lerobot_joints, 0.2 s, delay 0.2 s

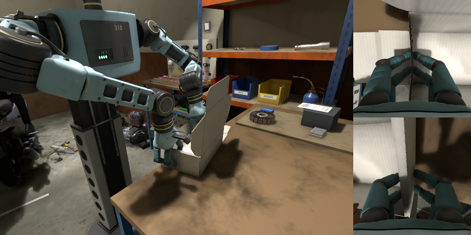R joints 82 29 -115 102 -101 55 -19, 398 -50 880, -2 16 -99, 11 -98 -16, 3, tips 18 -11 127, 19 8 126, -19 8 126, -19 -11 128. L joints 30 51 -63 122 -148 83 -19, 404 179 889, 30 4 -95, 12 -99 0, 0, tips 18 6 131, 19 -7 129, -19 -7 129, -19 7 129. Torso joints 796. Base. Camera 742 -449 1257, -56 73 -39, 80 59 -6
{"right_j1.pos": 82.1, "right_j2.pos": 28.6, "right_j3.pos": -114.6, "right_j4.pos": 102.4, "right_j5.pos": -100.9, "right_j6.pos": 55.4, "right_j7.pos": -19.4, "right_grip.pos": 3, "right_thumb_x.pos": 18.2, "right_thumb_y.pos": -11.0, "right_thumb_z.pos": 126.7, "right_index_x.pos": 18.6, "right_index_y.pos": 8.2, "right_index_z.pos": 125.9, "right_middle_x.pos": -18.6, "right_middle_y.pos": 8.3, "right_middle_z.pos": 125.9, "right_ring_x.pos": -18.6, "right_ring_y.pos": -10.6, "right_ring_z.pos": 127.6, "left_j1.pos": 29.8, "left_j2.pos": 50.5, "left_j3.pos": -62.6, "left_j4.pos": 122.4, "left_j5.pos": -148.1, "left_j6.pos": 83.2, "left_j7.pos": -19.0, "left_grip.pos": 0, "left_thumb_x.pos": 17.5, "left_thumb_y.pos": 6.5, "left_thumb_z.pos": 131.0, "left_index_x.pos": 18.6, "left_index_y.pos": -7.3, "left_index_z.pos": 129.3, "left_middle_x.pos": -18.6, "left_middle_y.pos": -6.9, "left_middle_z.pos": 129.3, "left_ring_x.pos": -18.6, "left_ring_y.pos": 6.6, "left_ring_z.pos": 129.0, "t1.pos": 795.8, "forward.pos": 0.0, "left.pos": 0.0, "turn_left.pos": 0.0}

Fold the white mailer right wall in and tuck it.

{"right_j1.pos": 82.1, "right_j2.pos": 28.7, "right_j3.pos": -114.6, "right_j4.pos": 102.5, "right_j5.pos": -100.9, "right_j6.pos": 55.3, "right_j7.pos": -19.4, "right_grip.pos": 27, "right_thumb_x.pos": 18.2, "right_thumb_y.pos": -31.3, "right_thumb_z.pos": 126.8, "right_index_x.pos": 18.6, "right_index_y.pos": 16.3, "right_index_z.pos": 123.9, "right_middle_x.pos": -18.6, "right_middle_y.pos": 16.4, "right_middle_z.pos": 124.0, "right_ring_x.pos": -18.6, "right_ring_y.pos": -19.5, "right_ring_z.pos": 125.6, "left_j1.pos": 29.8, "left_j2.pos": 50.5, "left_j3.pos": -62.7, "left_j4.pos": 122.3, "left_j5.pos": -148.2, "left_j6.pos": 83.1, "left_j7.pos": -19.1, "left_grip.pos": 0, "left_thumb_x.pos": 17.4, "left_thumb_y.pos": -3.4, "left_thumb_z.pos": 126.7, "left_index_x.pos": 18.6, "left_index_y.pos": 7.2, "left_index_z.pos": 121.8, "left_middle_x.pos": -18.6, "left_middle_y.pos": 10.8, "left_middle_z.pos": 119.3, "left_ring_x.pos": -18.6, "left_ring_y.pos": -10.9, "left_ring_z.pos": 119.2, "t1.pos": 795.8, "forward.pos": 0.0, "left.pos": 0.1, "turn_left.pos": 0.0}
